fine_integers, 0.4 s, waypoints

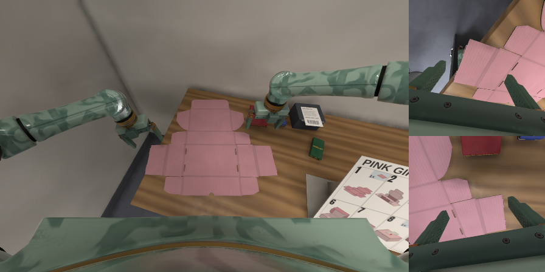R 492 -238 922, 0 0 -100, -2 -100 0, 110. L 435 237 891, -10 -24 -97, 18 -96 22, 110. Base. Head 0 57. Camera 112 0 1436, 54 0 -84, 0 -100 0
49170,-23810,92221,31389,-244,72,11000,43494,23677,89053,28954,2443,-1758,11000,0,0,0,16,9999

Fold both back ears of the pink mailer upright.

49144,-23808,92201,31395,-244,71,11000,48525,18166,92225,31298,-267,-14,11000,-2,14,1,37,10001
